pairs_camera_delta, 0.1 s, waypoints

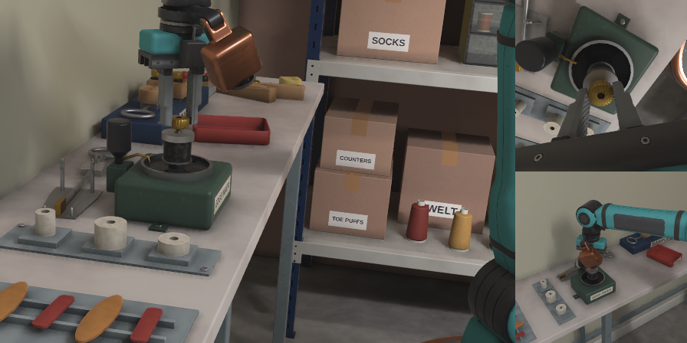R -112 -79 1128, -7 95 30, 86 -9 50, 29. Camera 414, 7 -95 -30

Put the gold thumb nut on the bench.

position x=+0 y=+0 z=+0 rotation rx=+0.1 ry=-0.3 rz=-0.2 grip=-29
